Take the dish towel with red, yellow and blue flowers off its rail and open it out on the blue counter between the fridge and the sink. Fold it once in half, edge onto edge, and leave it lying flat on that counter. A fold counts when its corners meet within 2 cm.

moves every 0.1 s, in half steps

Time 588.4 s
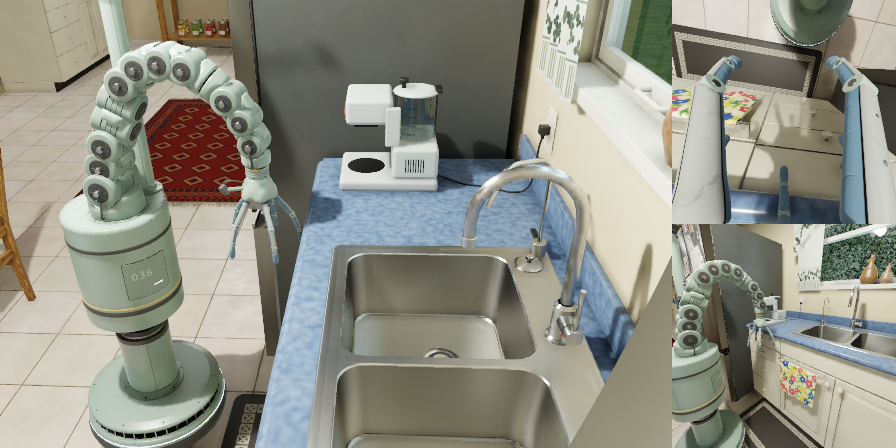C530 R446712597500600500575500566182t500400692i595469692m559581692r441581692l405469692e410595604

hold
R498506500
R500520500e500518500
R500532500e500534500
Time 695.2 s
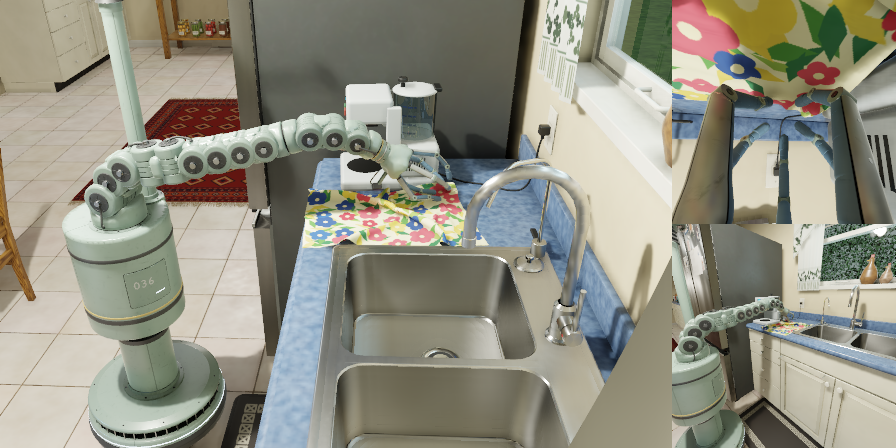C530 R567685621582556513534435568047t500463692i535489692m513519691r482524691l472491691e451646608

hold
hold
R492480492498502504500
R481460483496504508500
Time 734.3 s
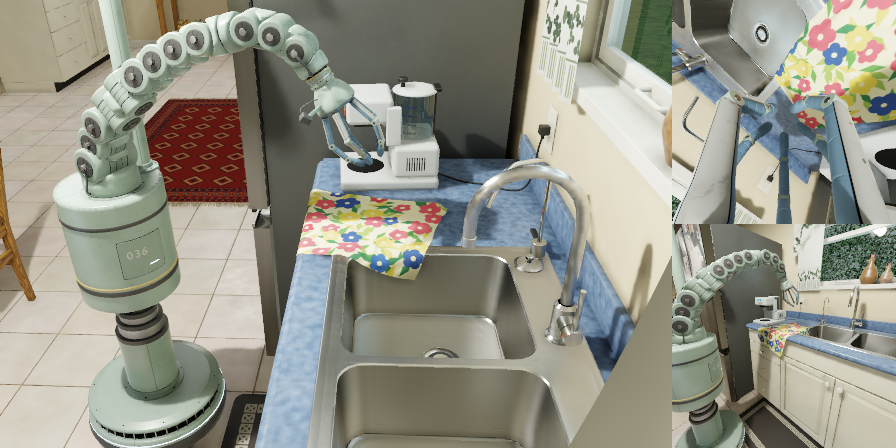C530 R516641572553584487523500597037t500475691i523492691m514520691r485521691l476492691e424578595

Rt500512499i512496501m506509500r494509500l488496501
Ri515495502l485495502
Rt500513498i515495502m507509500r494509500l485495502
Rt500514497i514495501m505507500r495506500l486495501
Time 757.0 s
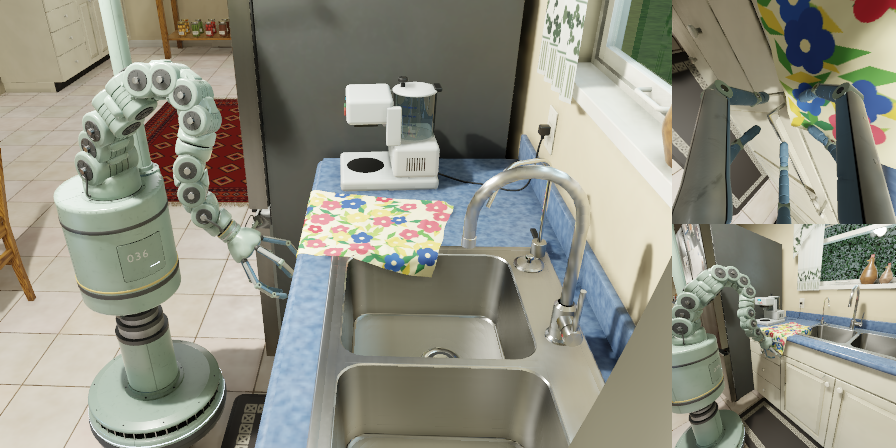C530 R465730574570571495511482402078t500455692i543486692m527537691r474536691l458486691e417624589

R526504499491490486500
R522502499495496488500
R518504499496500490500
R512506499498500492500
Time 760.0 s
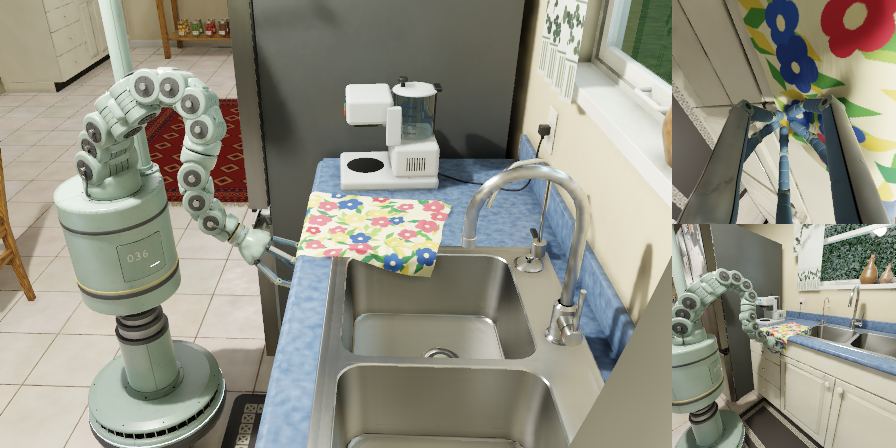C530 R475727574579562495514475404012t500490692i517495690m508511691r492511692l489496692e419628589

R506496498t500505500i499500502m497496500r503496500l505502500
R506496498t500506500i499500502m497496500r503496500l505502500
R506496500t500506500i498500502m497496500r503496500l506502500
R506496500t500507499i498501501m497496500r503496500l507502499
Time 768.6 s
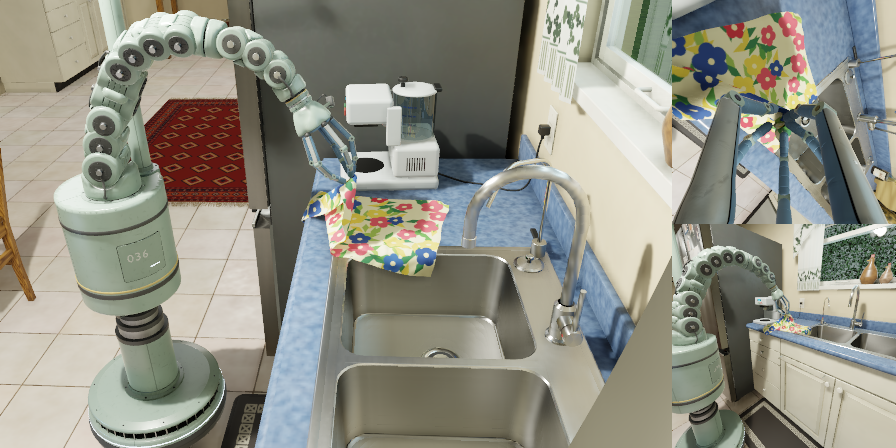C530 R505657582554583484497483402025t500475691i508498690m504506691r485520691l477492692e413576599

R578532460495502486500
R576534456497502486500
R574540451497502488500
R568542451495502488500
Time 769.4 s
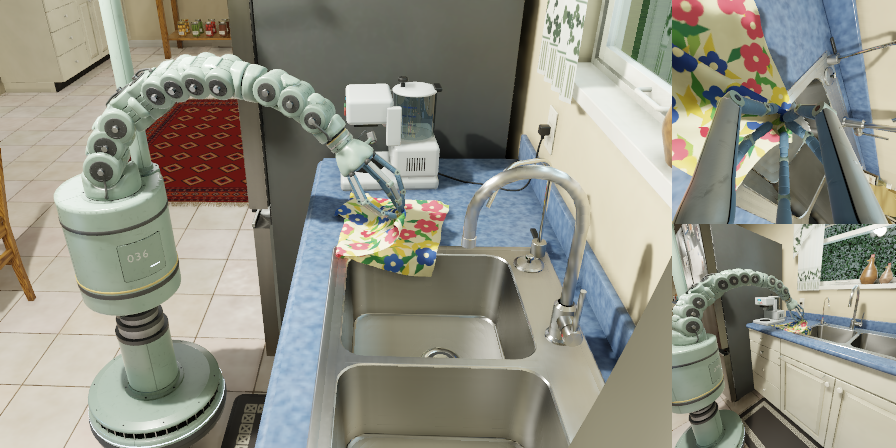C530 R533673563564574479491479403025t500475691i508498690m504506691r485520691l477492692e434601594

R534540460496502492500
R530542463496502492500
R527542469
R523542473496500494500
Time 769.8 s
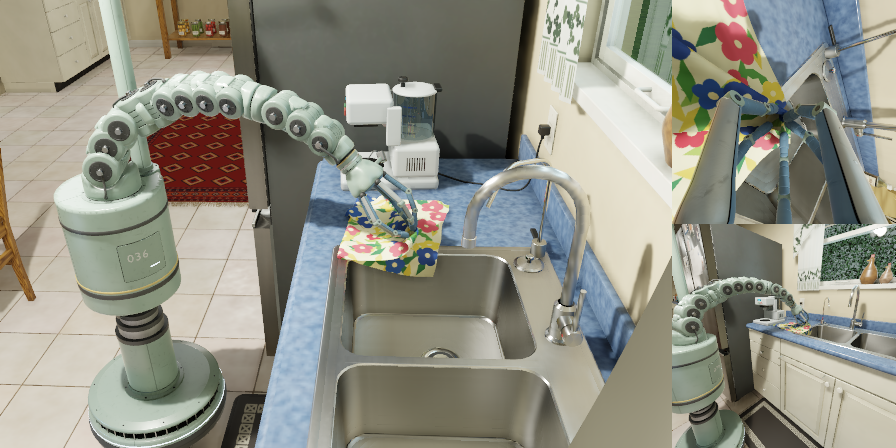C530 R540681555567571477489478403025t500475691i508498690m504506691r485520691l477492692e440612592

R523542475496500492500
R515538479498502492500
R508526490
hold
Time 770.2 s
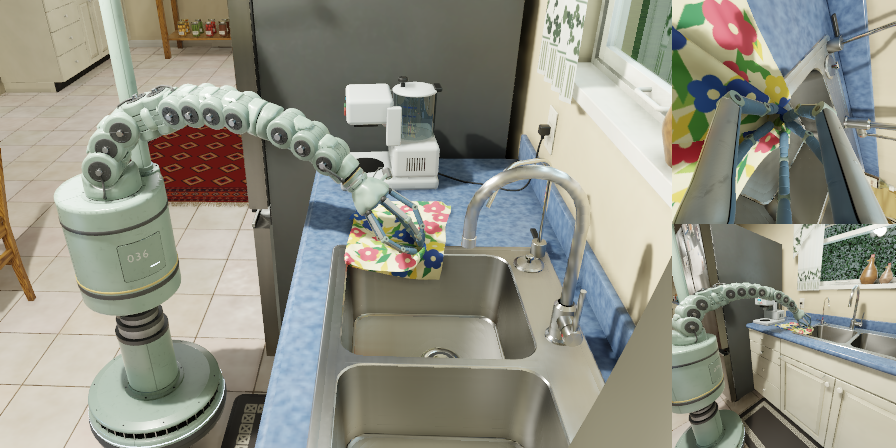C530 R543688551570567475488477403025t500475691i508498690m504506691r485520691l479493691e442619590

R500502500
hold
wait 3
Ri508497500m504506499
hold
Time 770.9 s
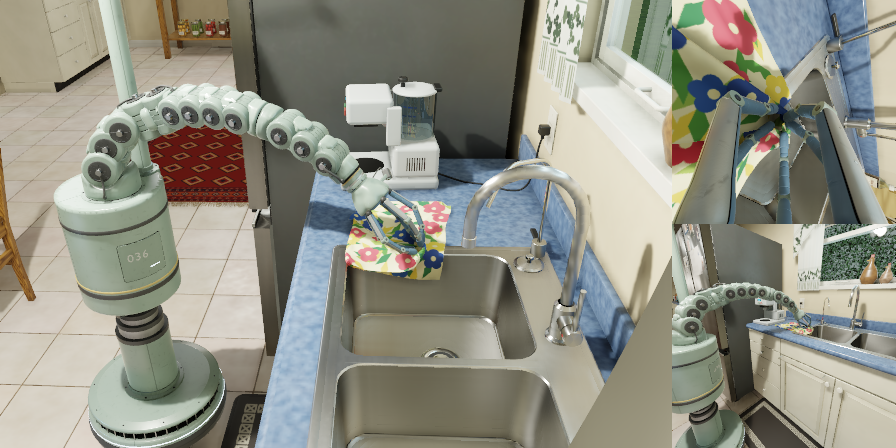C530 R543688551570567475488477403026t500475691i509497689m505507690r485520691l480493691e442619590

Ri509497501m505507500
Ri511497501m506509501
Ri511497501m507509501
Ri511496501m507509501
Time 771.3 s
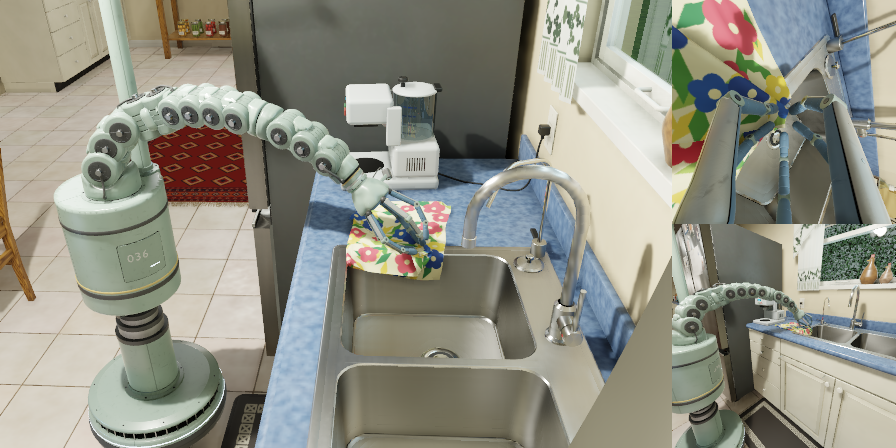C530 R543688551570567475488477403035t500475691i523493691m513518690r485520691l480493691e442619590

Ri511496501m507510501
Ri511496501m507510501
Rm506508500
Ri504499500
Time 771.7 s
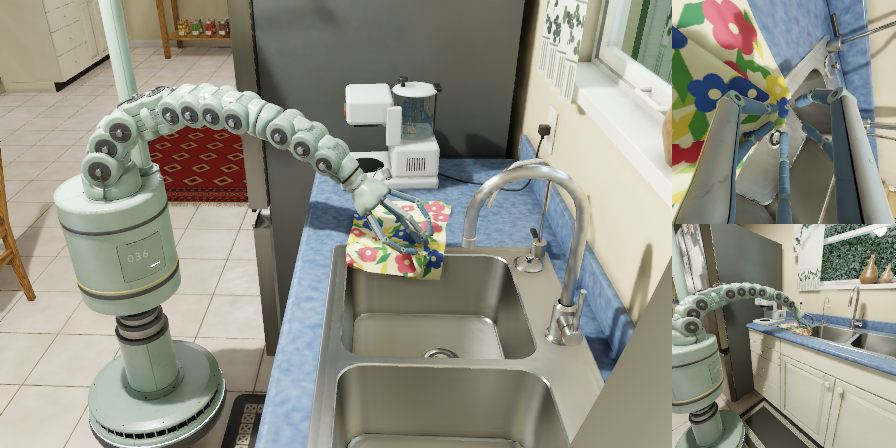C530 R543688551570567475488477403045t500475691i536488692m522530691r485520691l480493691e442619590

hold
hold
hold
R504474494
R504446490
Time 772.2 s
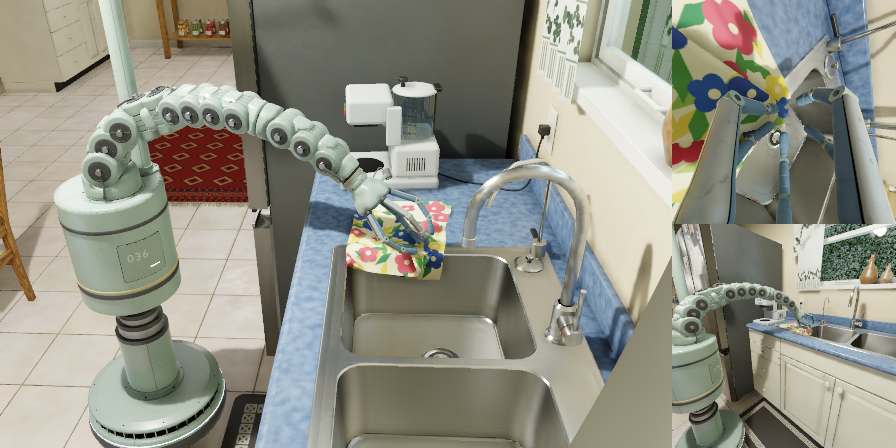C530 R544686551570567475488477403047t500475691i537488692m523531691r485520691l478493691e442619590

R502434492504502500500
R498440500508506498500e498480508
R491450512516514499500e495478516
R483456523524522499500e491474522
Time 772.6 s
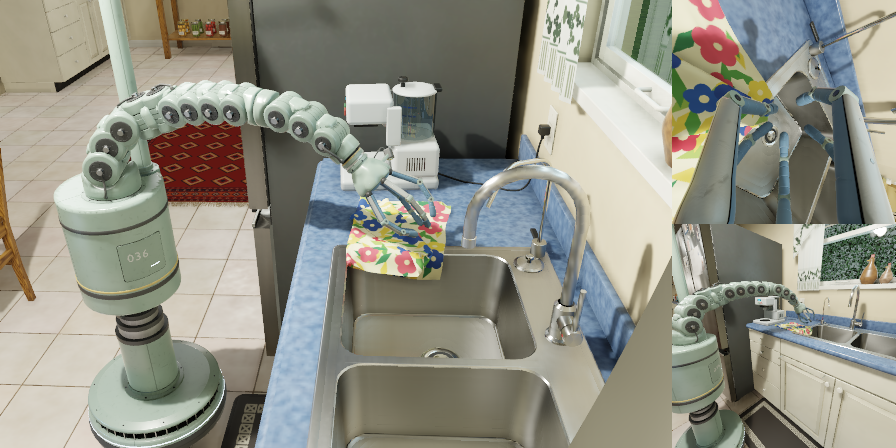C530 R543674551569568476483483403047t500475691i537488692m523532691r485520691l477492692e441613591

R474456533528526499500
R466460542530526497500
R458468548530526499500
R456470550530526499500
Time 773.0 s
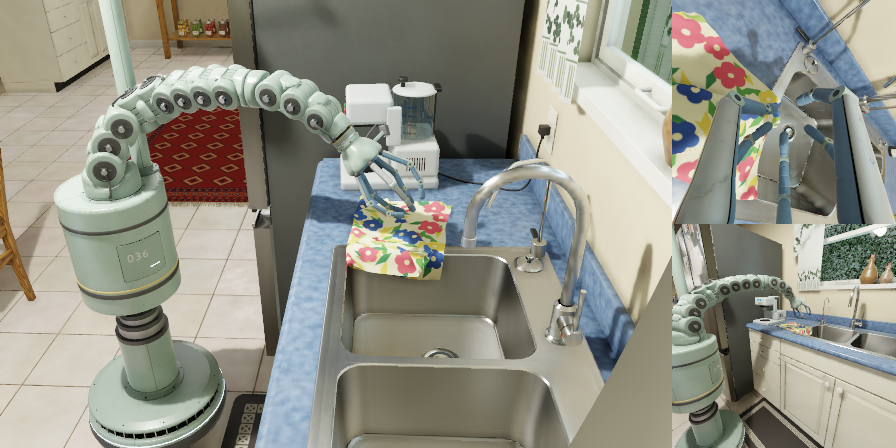C530 R536666559566572479465505407047t500475691i537488692m523532691r485520691l477492692e435604596

R456478552528526501500
R456482550528526501500
R458486550528526501500
R456488550528528503500e467466512
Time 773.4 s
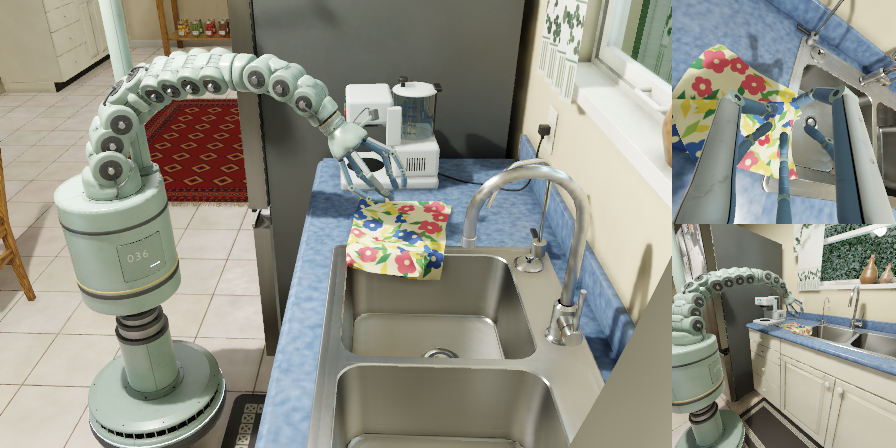C530 R526662570563576482448523418047t500475691i537488692m523532691r485520691l477492692e427597600

R452488552528528503500e464462504
R449490558526528503500e460462502
R447490560526528503500
R445492559528528505500
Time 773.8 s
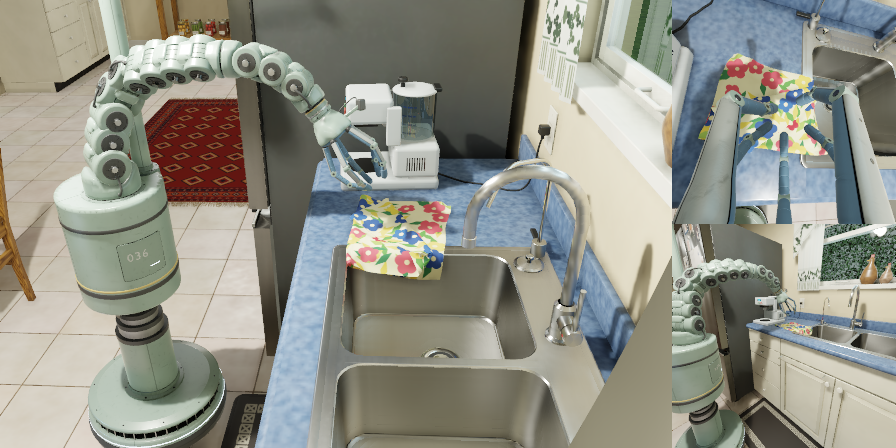C530 R516660582559579485433537436047t500475691i537488692m523532691r485520691l477492692e418589600

R441494561528528503500
R443498559526526505500
R462498538518516503500
hold
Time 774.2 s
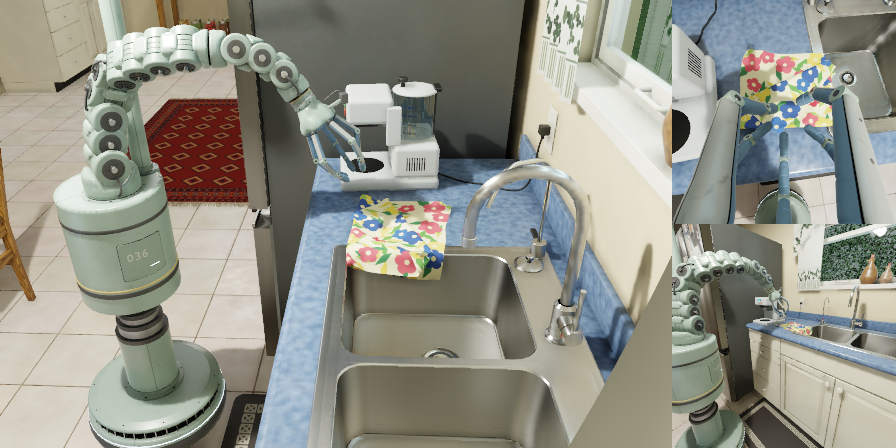C530 R506659594556582488423545455047t500475691i537488692m523532691r485520691l477492692e411583599

hold
hold
hold
Rt500486501i509497500m510514502r497504501l489496501
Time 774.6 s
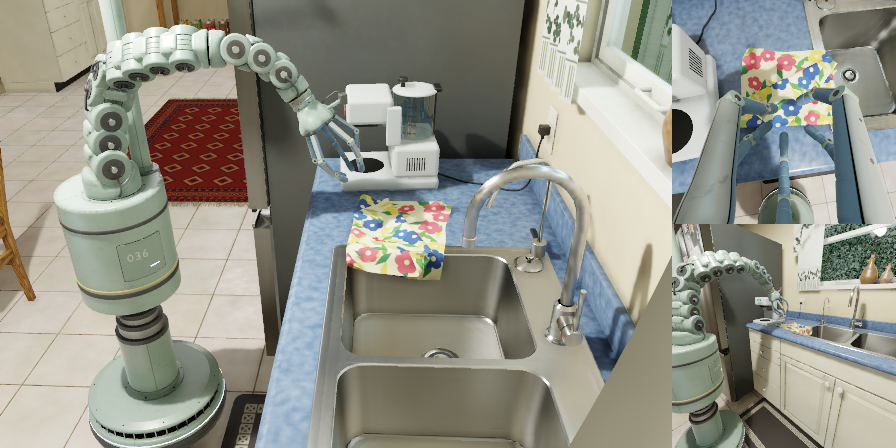C530 R505659594555583489423545455047t500475691i537488692m523532691r485520691l477492692e411583598

Rr497504500l483495503
Rt500486500m510514501l483495503
Rt500488500m510514500l483495502
Rt500491499m511514499l483494501
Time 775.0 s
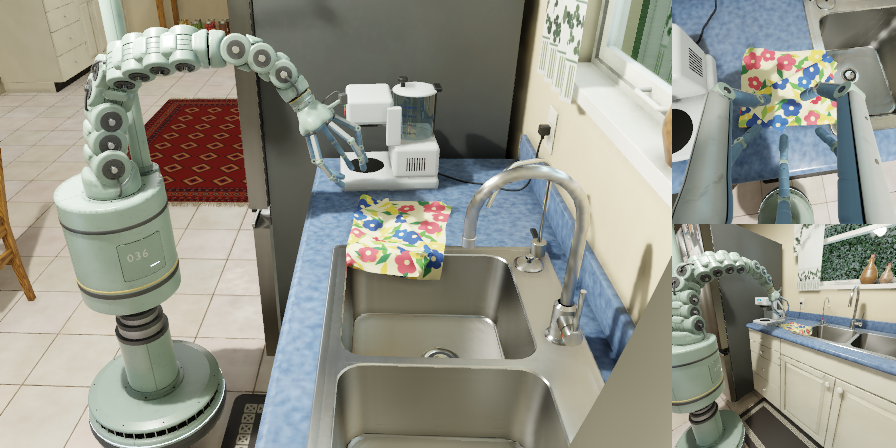C530 R505659594555583489423545455078t500456692i546485692m536550693r483524691l456486695e411583598

Rm510513499l483494500
Rt500499500m507510499l483494499
Rm505507500l483494499
Rm504506500l483494498
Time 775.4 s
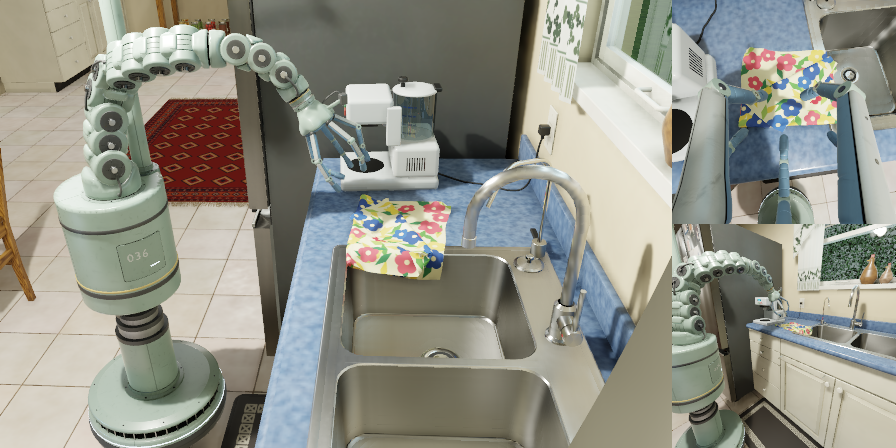C530 R505659594555583489423545455093t500452692i546485692m547565692r482524691l433478695e411583598

Rm504505500l484495497
Rm504505500l487496498
Rm504505500l491497499
Rm504505499l494498499
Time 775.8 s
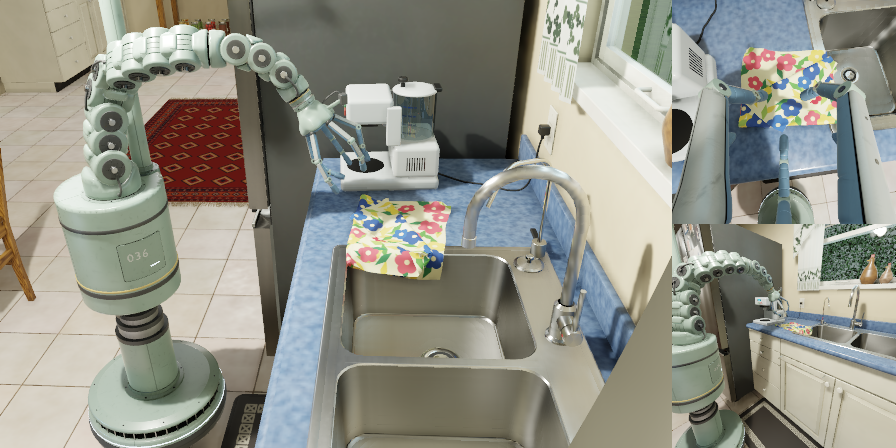C530 R505659594555583489423545455100t500452692i546485692m553573692r482524691l414472692e411583598

R508516496500500502500m503505499l495498499
R522546491
R535568488500498504500
R537576486500496504500
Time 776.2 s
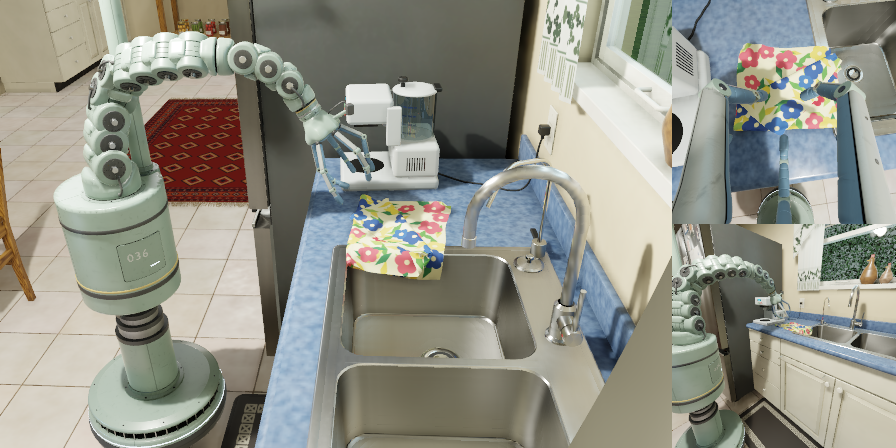C530 R509667593553584490422544455103t500452692i546485692m556577691r482524691l410471691e416589600

R537574484500496502500e548548510
R537576484500498502500e548546510
R531564485500498500500
R516542493
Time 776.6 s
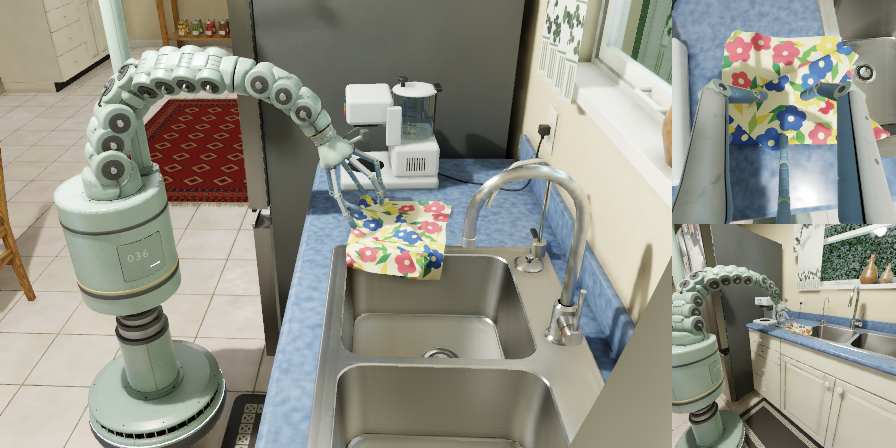C530 R517682590552585491422543453103t500452692i546485692m556577691r482524691l410471691e426599603

R502528498
R500522502
R502522500500500500500
R500522498
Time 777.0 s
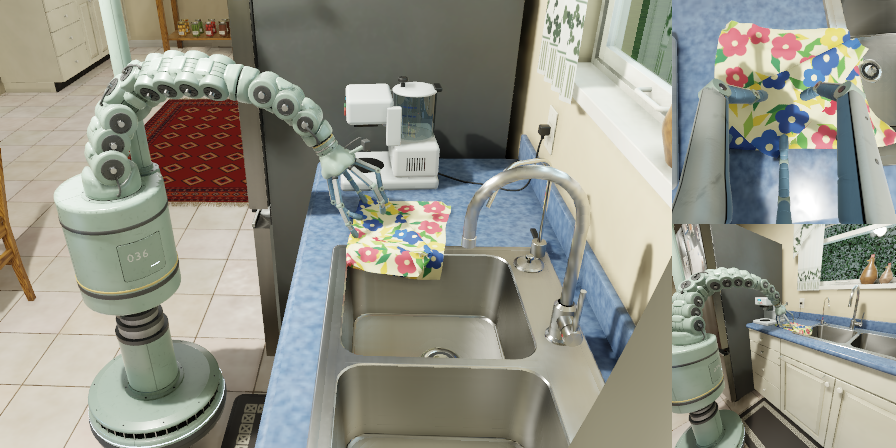C530 R517688590552585491423543453103t500452692i546485692m556577691r482524691l410471691e427602603

R500518498
hold
hold
R500504500
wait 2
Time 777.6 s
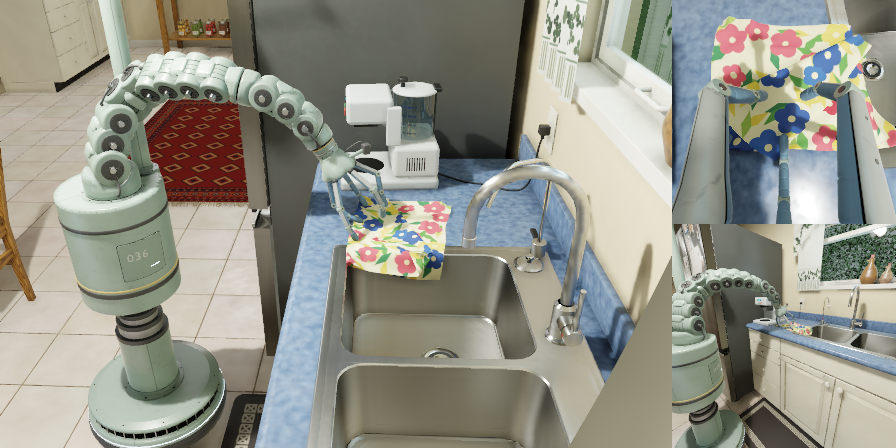C530 R517689590552585491423543453103t500452692i546485692m556577691r483523691l409471691e428603603

R494504504
R488506509500498500500
R481506515500494502500
R477506519500492502500
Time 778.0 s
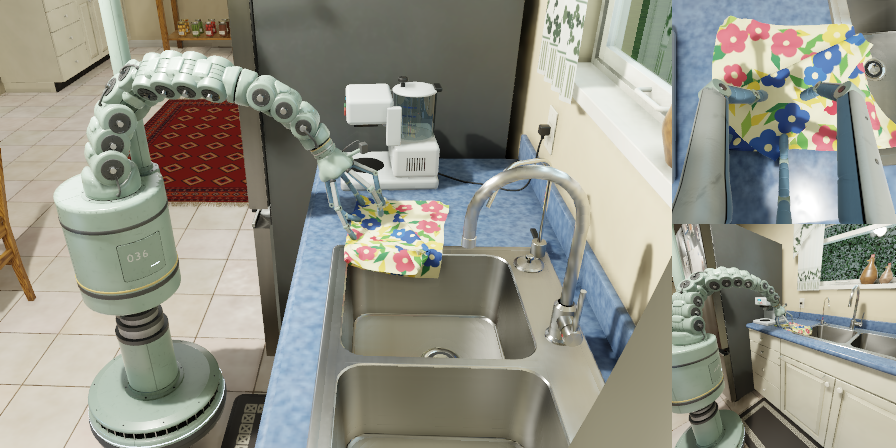C530 R515689591552585492424543452102t500452692i546485692m556577691r483523691l410471691e426602601

R473506521500492504500
R473506519500492504500l499500500
R485506511
R492506506l498499500
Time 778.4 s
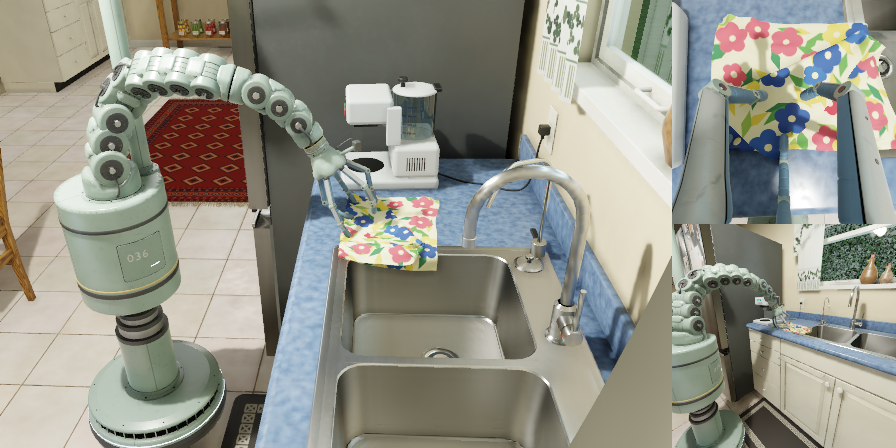C530 R511689595552586495425542448102t500452692i546485692m556577691r483523691l410471691e423600599

hold
hold
hold
Rl499500500
R496506504500498502500
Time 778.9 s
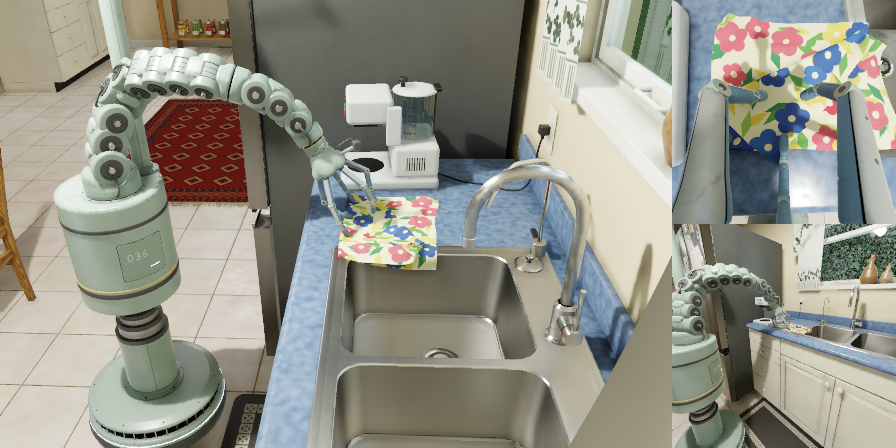C530 R510689595551586495425542448103t500452692i546485692m556577691r483523691l409471692e422600599

R487506511
R479506519500496502500l499500500
R477506521
R479506521500496502500
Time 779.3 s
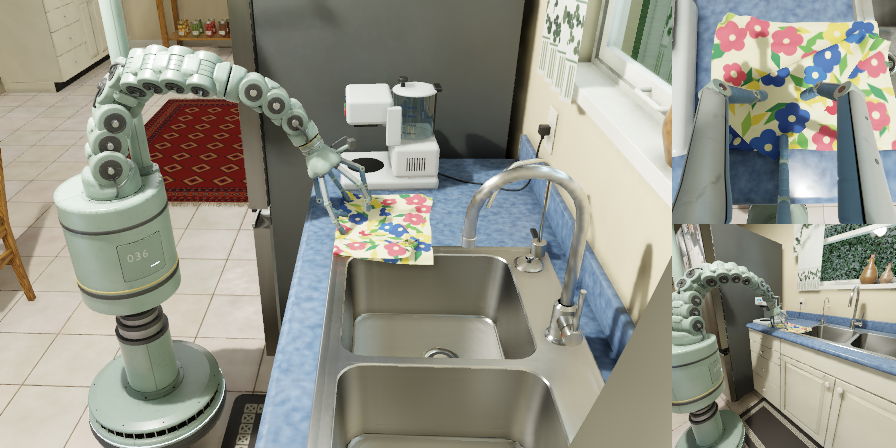C530 R507689599551586496426541447103t500452692i546485692m556578691r483523691l410471692e420598598

R477506521500496502500
R481506515500496502500
R490506508
hold
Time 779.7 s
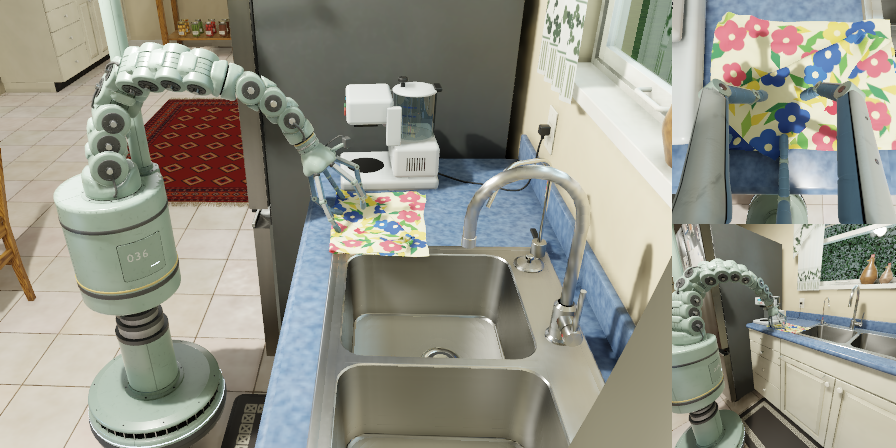C530 R504690601550586497427541445103t500452692i546485692m556578691r483523691l409471692e419597597

hold
R498490504
R496474508500498502500
R489460522500492504500
